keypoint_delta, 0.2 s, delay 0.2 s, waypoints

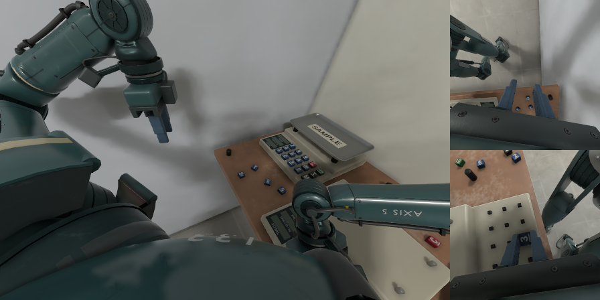R 204 433 28, 21 82 -53, -93 0 -37, 21. L -142 218 285, 0 100 -2, -7 2 100, 32. Base. Camera 498, 0 70 72, 100 0 0

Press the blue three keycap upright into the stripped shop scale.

R499514500491499497511499505 L501500501499500499500499499 B500500500
